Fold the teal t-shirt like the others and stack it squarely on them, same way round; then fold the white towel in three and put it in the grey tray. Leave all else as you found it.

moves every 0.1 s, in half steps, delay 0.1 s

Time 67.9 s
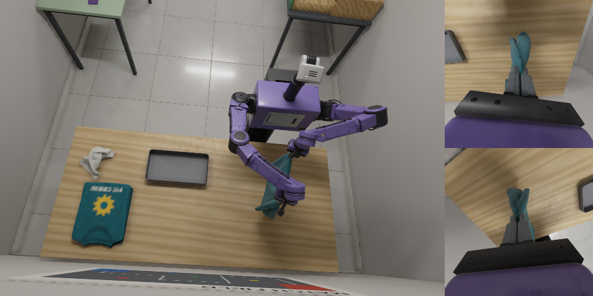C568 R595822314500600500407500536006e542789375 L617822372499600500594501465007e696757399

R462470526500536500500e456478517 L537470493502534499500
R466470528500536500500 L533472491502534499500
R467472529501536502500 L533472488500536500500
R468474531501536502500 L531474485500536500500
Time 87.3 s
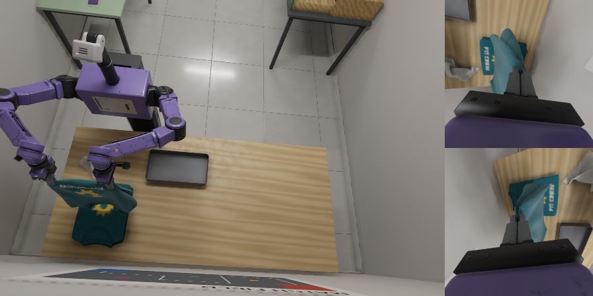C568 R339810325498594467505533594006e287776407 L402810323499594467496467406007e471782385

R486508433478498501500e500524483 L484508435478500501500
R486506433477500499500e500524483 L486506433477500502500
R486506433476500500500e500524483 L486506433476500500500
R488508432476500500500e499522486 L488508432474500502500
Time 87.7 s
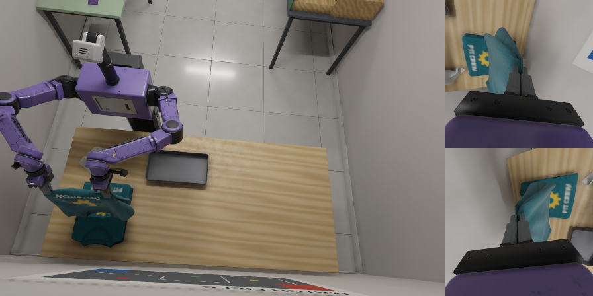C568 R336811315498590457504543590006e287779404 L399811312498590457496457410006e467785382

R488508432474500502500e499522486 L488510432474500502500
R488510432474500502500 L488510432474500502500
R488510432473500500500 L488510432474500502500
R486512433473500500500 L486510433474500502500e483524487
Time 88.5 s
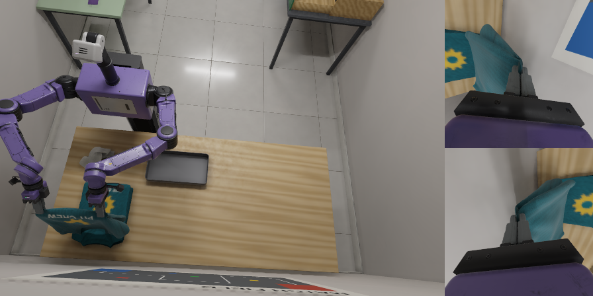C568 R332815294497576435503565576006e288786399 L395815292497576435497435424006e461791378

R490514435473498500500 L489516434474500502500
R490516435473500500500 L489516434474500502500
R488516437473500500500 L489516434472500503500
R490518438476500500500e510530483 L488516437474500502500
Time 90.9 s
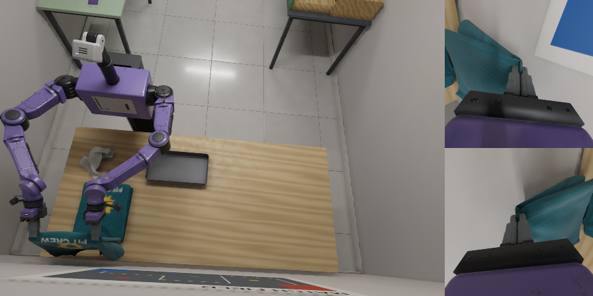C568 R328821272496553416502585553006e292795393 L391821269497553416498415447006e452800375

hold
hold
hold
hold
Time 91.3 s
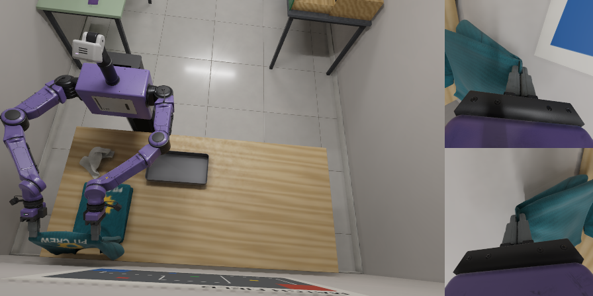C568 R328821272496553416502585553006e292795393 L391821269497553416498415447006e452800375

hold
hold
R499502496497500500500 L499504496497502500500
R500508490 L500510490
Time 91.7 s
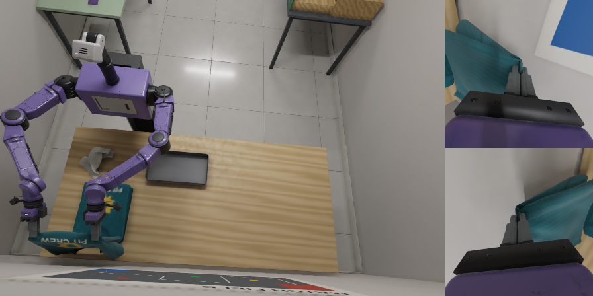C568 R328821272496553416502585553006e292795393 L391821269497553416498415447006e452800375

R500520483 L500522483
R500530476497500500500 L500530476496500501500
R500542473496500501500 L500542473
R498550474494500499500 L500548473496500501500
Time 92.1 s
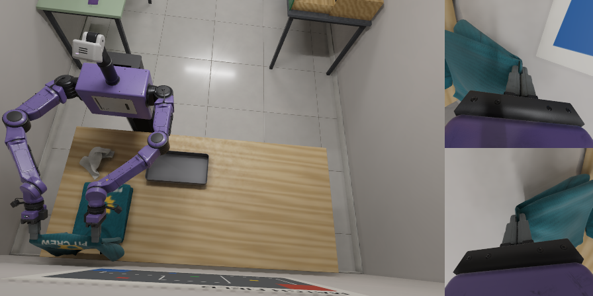C568 R328823269496553415502585553006e293796392 L391823267496553415497415448006e451801374

R499554478e509532489 L499554478496500501500
R499556486494500499500 L499556486496500501500
R500560493 L500560493
R500560497 L500560497e499528496
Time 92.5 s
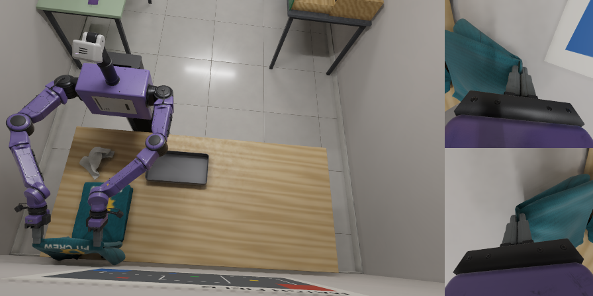C568 R328832265497551414503586550006e295800390 L391833263496551414498414449006e448805374

R500554507501500502500 L500556507502500499500e505526496
R500548517506500501500 L500550517504500499500
R502538536510500500500 L502538536507500500500
R502532553512500499500 L503534552510500500500
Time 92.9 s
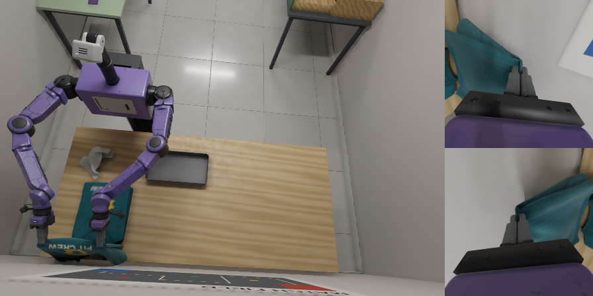C568 R328841266496551414502586551006e295803389 L391841263496551414498414449006e449809373

R503530565512500499500e458498523 L503530565512500499500
R502530568513500501500 L504530569514500499500
R503532565514500499500 L503530565514500499500e540502503
R502534560514500499500 L502534560514500499500
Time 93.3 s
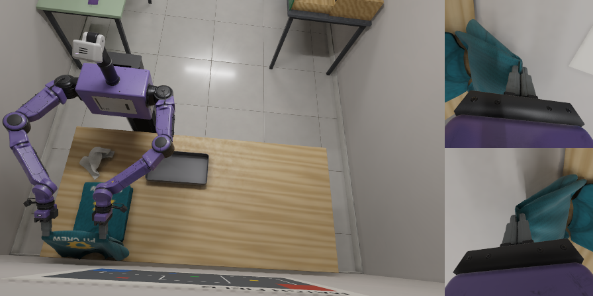C568 R329846276496556417502583556006e289803392 L391846273496557418497418443006e455808373

R501536559514500499500 L502534558514500499500
R502536558514500499500 L502536558514500499500
R502536558514500499500 L502536558514500499500
R502536558514500499500 L502536558514500499500
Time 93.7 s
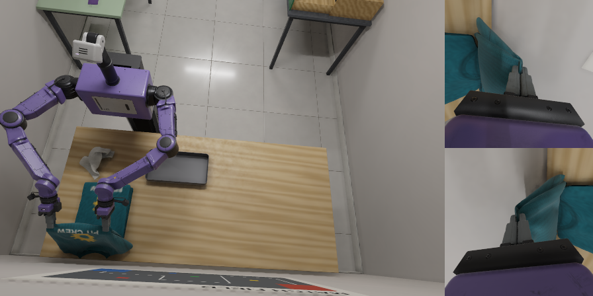C568 R329851284497562422503578562006e284803396 L392852282496563422497422438006e460809374

R501538556514500499500 L503538555514500499500e518508501
R502540553514500499500e481506514 L503538555516500498500e518510501
R503540552514500499500e482506513 L502540553514500499500
R502542550514500499500e484508512 L503542552514500499500
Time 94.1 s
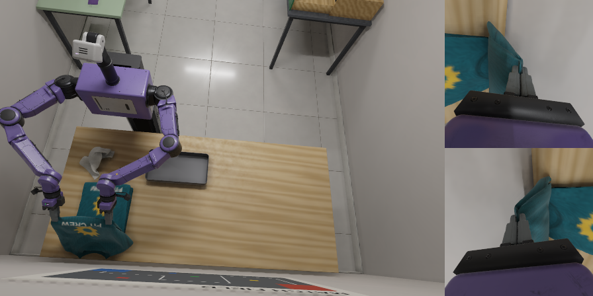C568 R329857293497568427503573568006e281802398 L392857290497568427497427432006e464809375

R502544550514500499500e485508511 L502544550514500499500
R502544550514500499500e485508511 L502544550514500499500
R502546550514500499500e487510509 L501544549514500499500
R502546550514500499500 L501546549514500499500
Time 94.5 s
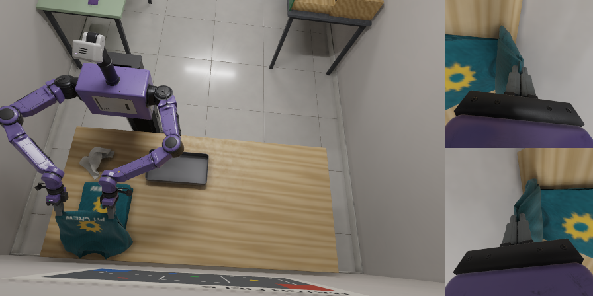C568 R330863300497573431503569573006e278804400 L392863297497573432497431427006e467811375

R501548549514500499500 L501548549514500499500
R501548549514500499500 L503548548514500499500
R503548548514500499500 L503548548514500499500
R503548548514500499500 L503548548514500499500
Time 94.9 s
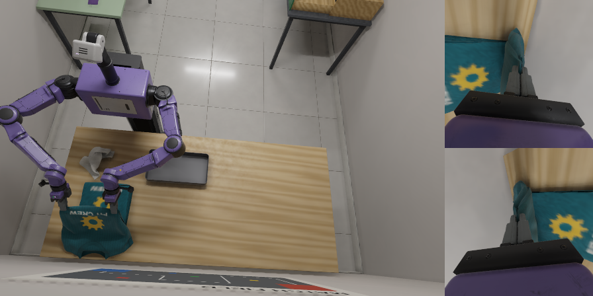C568 R330871308498578437503563578005e277805402 L392872305497578438496438422006e468812375

R503548548516500501500 L503548548514500499500
R501546546516500501500 L503548548514500499500e506516501
R501548546517500500500 L503548548514500499500e506518501
R501548549517500500500 L503548548516500498500e503518500
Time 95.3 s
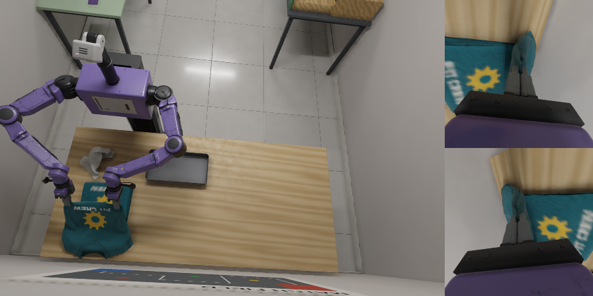C568 R330879315497583444503556582005e276806402 L393879313497583444496444418006e469814376

R501548549516500498500 L503548548517500500500e500518500
R503548548516500498500e494516505 L501548546517500500500e501518502
R503550548517500500500e495518504 L501548546517500500500e502518503
R501550546517500500500 L501550546517500500500e504520502
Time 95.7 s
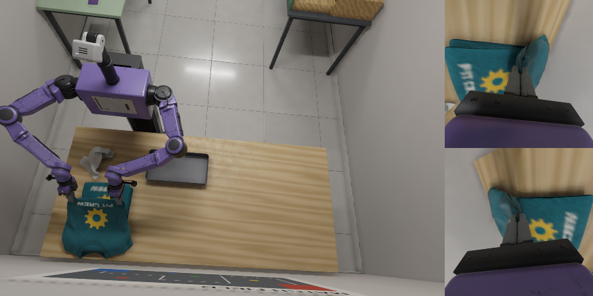C568 R330886323498587451504549587005e275807403 L393886320498587451496451413006e470816376

R501548546517500500500 L501548546517500500500
R501548546517500500500 L501548546517500500500
R503548548517500500500 L503548548517500500500
R503550548517500500500 L503548548516500498500
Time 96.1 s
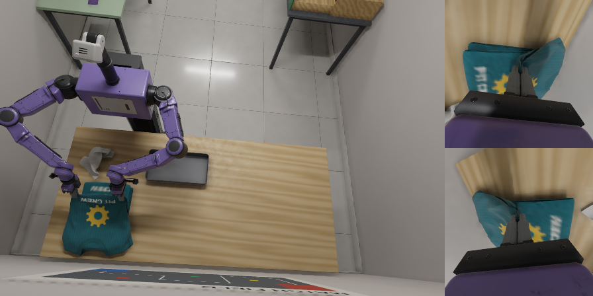C568 R331894330498591459504541591005e274810403 L393894327498591459496459409006e470819376

R501550546516500498500 L503550548516500498500
R501550546516500498500 L501550546516500498500e500526503
R500550544516500498500 L501550546517500500500
R501548546517500500500 L501548546517500500500
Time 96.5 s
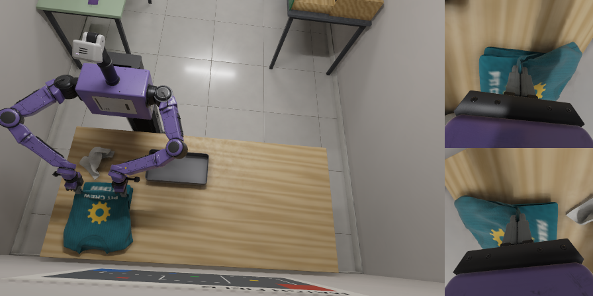C568 R331902337499594467504533594005e274812403 L394902334499594467496467406006e470822376

R503546548516500501500 L503546548514500499500
R503544548514500499500e497516500 L503544548514500499500
R503540548513500501500e497516502 L501540549513500501500
R502534543512500499500e493520508 L500534544512500499500
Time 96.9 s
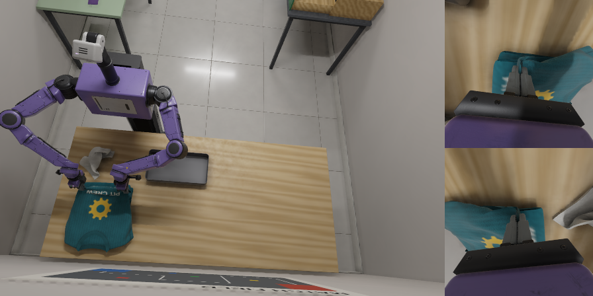C568 R331909344499597474504526597005e275814403 L394909341499597474496474404006e470825377

R501526539510500500500e495510504 L500526537510500500500
R501520532e498506501 L502522530
R499518523e498506501 L502518523507500500500e505512504
Re500504500 Le498506501
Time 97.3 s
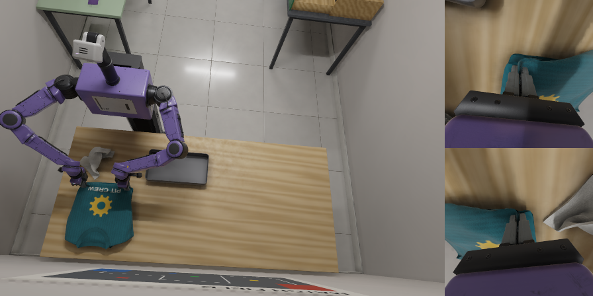C568 R332912349499597477504523597008e274816403 L394912346498597477496477403009e470827377

hold
hold
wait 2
L501510504
hold
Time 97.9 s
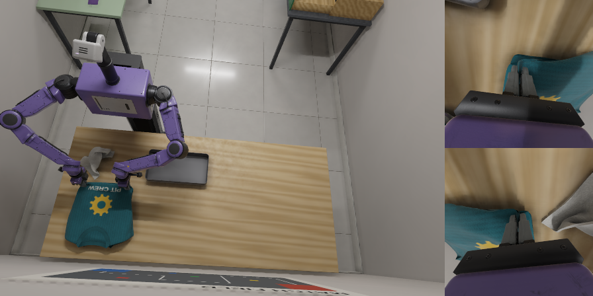C568 R332912349499597478504522597008e274816404 L394912347499598478496478403009e471827377

R498504507504500499536 L500506507504500499535
R500496510 L500498510
R499490508503500500500 L501494509502500499500
L501488502
hold
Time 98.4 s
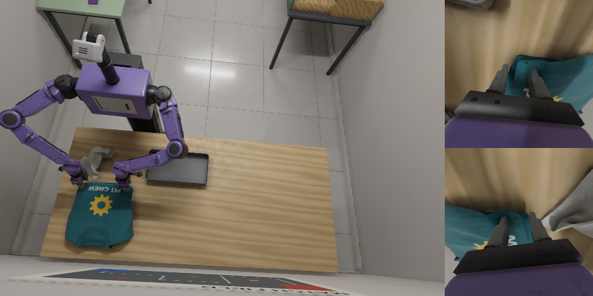C568 R332912351499598479504521598044e273816404 L394913348499598479496479402044e471827377

hold
hold
hold
hold
hold
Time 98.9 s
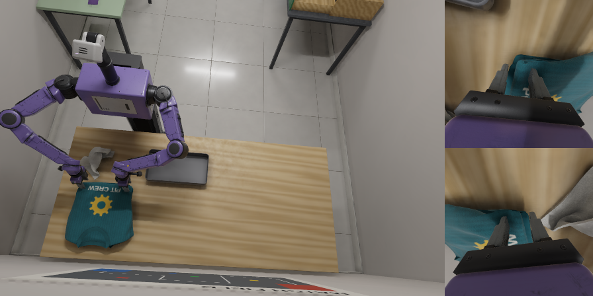C568 R332912351499598479504521598044e273815404 L395912348499598479496479402044e471827377

R502500499
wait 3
R500486503 L501486504
R499470506500502500500 L500468507500498500500
R500446510499504498500 L500444510501496502500e516472501
R500428510499508498500 L500428510501490502500e518464501
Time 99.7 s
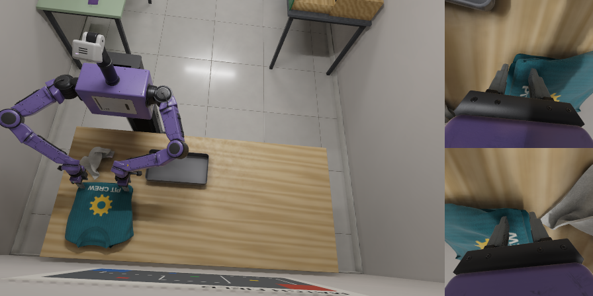C568 R332909351499598479505521598044e273814404 L395909348499598479496479402044e471826377

R499422506500518497500 L499422506501482504500
R500422497501530494500 L500424497502470506500
R501430484502540493500e494472509 L501430484503460508500
R500436473503544490500 L500436473503456508500
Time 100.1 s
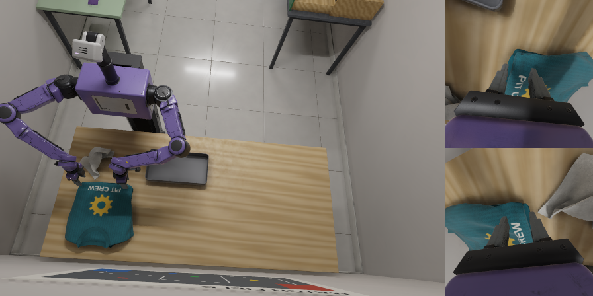C568 R332898352499598479515521597044e270809408 L395898349499598479507479402044e473820377

R499442461503546490500 L499442461503454508500
R499446454503546490500 L499446454503454508500
R498450447503546490500 L497450448503452508500e490478497
R498456442503546490500 L499454444501454509500
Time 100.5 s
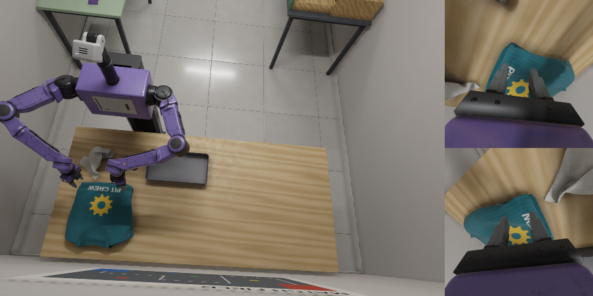C568 R331889346499598481539518590044e271806407 L394889343499598481531482407044e473814377

R498458440501546492500 L496458441501454509500
R498460440501548492500 L498460440501454509500
R500460443501548492500e527488476 L498462442503454510500
R498462447500546490500 L497462445503454510500
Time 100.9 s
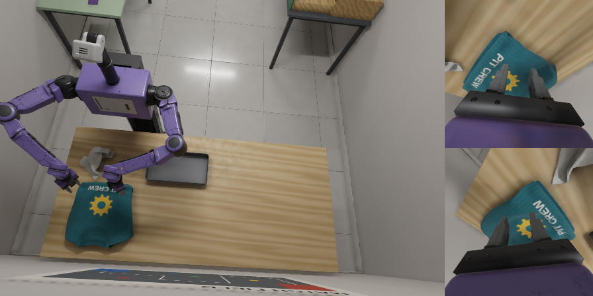C568 R331882337499598482561515578044e275802404 L394882334500598482554485417044e470811376

R498464450499546491500 L498464450500454510500e482488496
R499466451497546490500 L496464451497454510500
R499464451496546491500 L497464452495454511500
R499466451495546489500 L497464452495454511500
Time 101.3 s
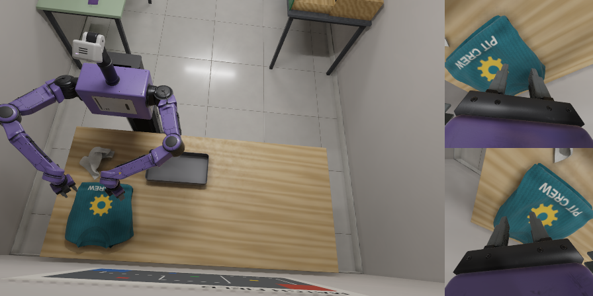C568 R331876329500598482579511560044e278800401 L393876326499598482574489433044e467809375

R497466452493546490500 L500466453495454511500
R497468452493546490500 L500468453495454511500e483488497
R499468454493546490500 L499470454495454511500e480488497
R499470454495546489500 L497470452495454511500e478492497
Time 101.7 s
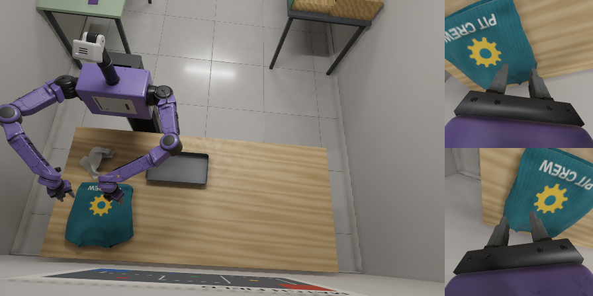C568 R330871322500598479592508538044e282798399 L393871319498598479588492454044e465806375

R499472454495546489500 L499472454494454509500e475490496
R497474452495546489500 L499474454494454509500
R498478457496542491500 L498478457494458509500
R499480461494538492500 L499482461494462509500
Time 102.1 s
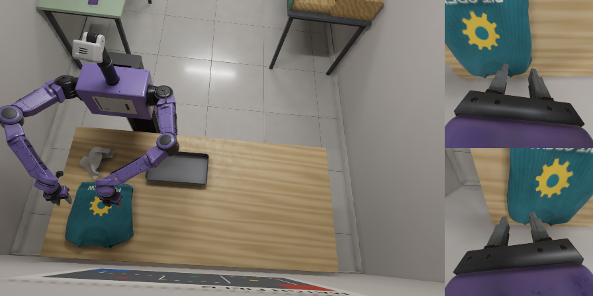C568 R330867314500597476599504514044e285796397 L393867312499597477597496477044e461805375

R500484470495530494500 L499486468496470508500
R500488476496524495500 L501488477496476505500
L499492486
L500496493498492501500
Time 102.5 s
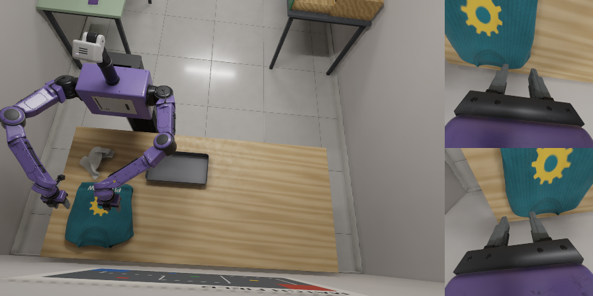C568 R330865309499597474600500498044e289795395 L393865307499597474600500493044e458803374

hold
hold
hold
R500502500e497510500 L501502502
R500512500e497518500 L500512500e502518499
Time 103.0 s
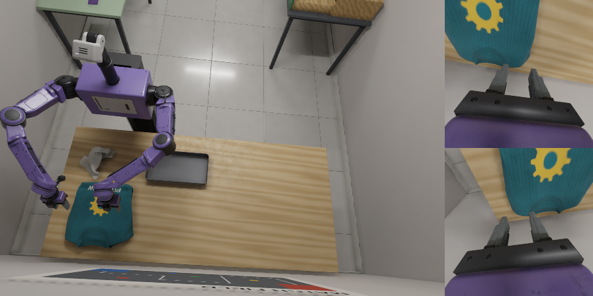C568 R330865309499597474600500496044e289795394 L393865306499597474600500496044e457803374

R500528500e497534500 L500528500e502532499
R500544500e500544500 L500546500e502548499
R500560500e500556500 L500562500e500558500
R500570500e500564500 L500570500e500564500
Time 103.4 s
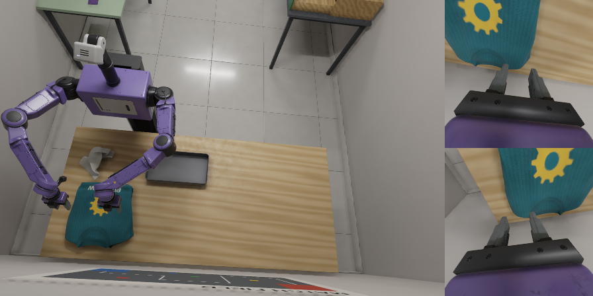C568 R330869309499597474600500496044e289799394 L393869306499597474600500496044e457807374

R500572500e500566500 L500570500e500566500
R500570500e500566500 L500568500e500566500
R500564500e500564500 L500564500e500564500
R500562500e500564500 L500564500e500564500
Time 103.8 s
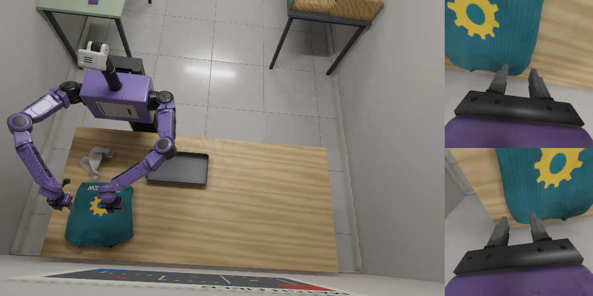C568 R330880309499597474600500496044e289808394 L393880306499597474600500496044e457817374

R501562502e500564500 L500562500e500562500
R500562500e500564500 L501562502e500562500
R500564500e500564500 L501564502e500564500
R500562500e500564500 L501564502e500564500
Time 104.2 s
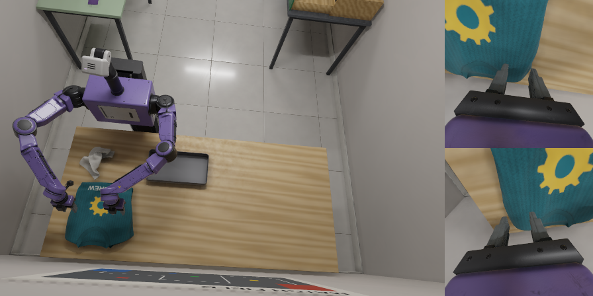C568 R330890309499597474600500496044e289818394 L393890306499597474600500496044e457826374

R500558500e498562501 L500558500e500562500
R501546502e498554501 L500546500e500556500
R500528500e498538501 L500528500
hold
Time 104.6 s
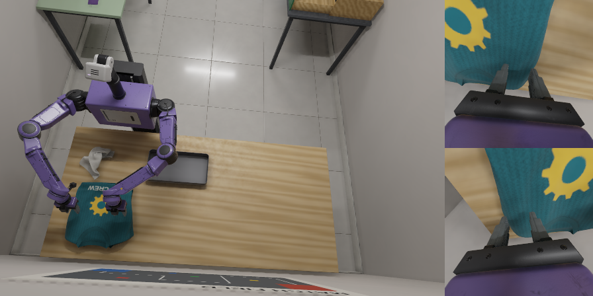C568 R330899309499597474600500496044e289828394 L393898306499597474600500496044e457836374

R500504500
hold
hold
hold
R501502494497500500503 L497502492498500501503
